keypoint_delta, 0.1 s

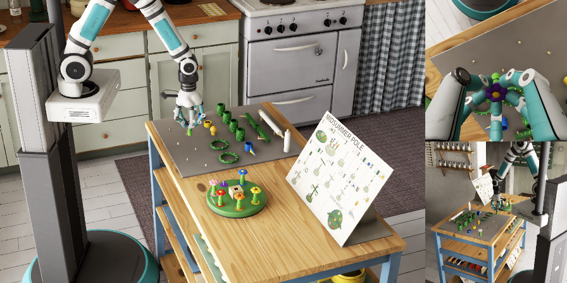R -100 1132 2093, -1 100 1, 84 0 54, 27, tips 0 -21 144, 20 -7 144, 13 18 144, -12 18 144, -21 -7 144. Base. Camera 2073, 0 50 86, 100 1 0

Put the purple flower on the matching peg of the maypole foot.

R526498452513500505488500489t500518490i473511480m484476481r516476482l527510482 B500500500
